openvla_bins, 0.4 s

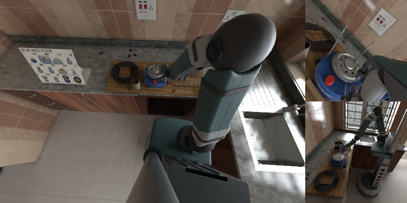R 72 -190 775, -6 33 94, -16 -93 32, 8, tips 18 30 106, 18 64 108, 6 43 74. Base. Head 12 67. Camera 831, 0 -39 -92

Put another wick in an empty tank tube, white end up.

183 155 132 127 138 160 22 128 128 128 128 128 128 128 128 128 128 128 128 128 128
